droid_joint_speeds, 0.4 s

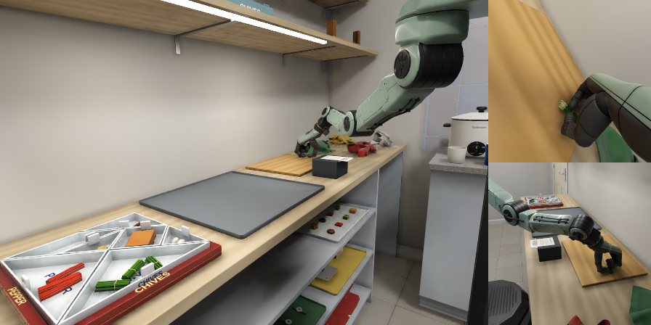R joints 48 60 39 30 -73 -74, 683 -526 13, 8 -23 -97, 95 33 0, 1, tips 22 41 128, 24 70 130, 8 52 86, -13 49 77. Torso joints 503. Base. Camera -56 850 333, 64 -74 -21, -76 -64 -4

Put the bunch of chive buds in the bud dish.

[0.00, 0.00, 0.11, -0.02, -0.10, 0.06, 1.00, 0.000, 0.000, 0.000, 0.000, 0.000, 0.000, 0.000, 0.000, -0.011, 0.000, 0.001, -0.011, 0.000, 0.000, 0.000, 0.000]
